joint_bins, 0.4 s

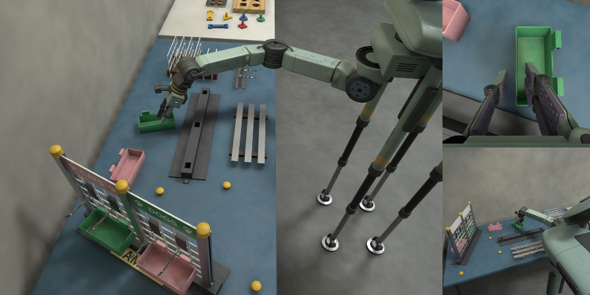R joints 31 89 -85 68 -103 66 20, 978 70 76, 47 16 -87, 32 -95 0, 28. Torso joints 584. Base. Camera 633 956 931, 8 -66 -75, -99 -12 0

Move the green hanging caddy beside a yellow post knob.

116 120 124 107 126 118 119 59 128 128 128 128
